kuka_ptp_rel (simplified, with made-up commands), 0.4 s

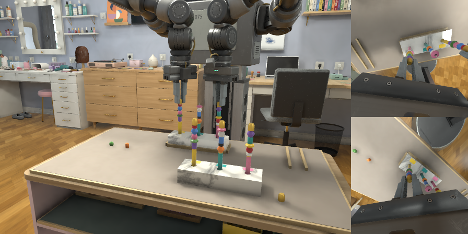R joints 103 -2 -109 105 -69 9 137, 429 1 180, -1 -1 -100, -86 51 0, 14. L joints 108 18 -117 127 -63 1 -2, 406 140 181, 0 0 -100, -29 -96 0, 14. Torso joints 685. Base. Camera 1245 423 355, -85 -46 -25, -48 88 0

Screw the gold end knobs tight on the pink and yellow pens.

R: PTP_REL {A1 -0.04, A2 -0.03, A3 0.07, A4 0.02, A5 0.11, A6 0.03, A7 -0.79}
R: GRIP(28.5)
L: PTP_REL {A1 -0.04, A2 0.17, A3 0.04, A4 0.12, A5 -0.01, A6 -0.09, A7 0.74}
L: GRIP(28.9)
